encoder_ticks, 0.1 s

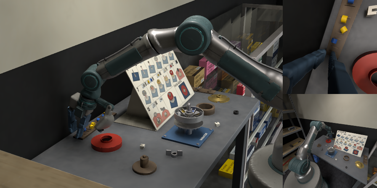R joints -29 51 72 -4 38 -78, 705 361 23, 32 13 -94, -88 -33 -35, 13. Torso joints 92. Base. Camera -420 1112 719, 67 -64 -38, -70 -72 -1
1718,2624,2862,1999,2476,1155,13,92,0,0,2048

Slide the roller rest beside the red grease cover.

1719,2625,2861,2000,2476,1154,13,92,0,0,2048
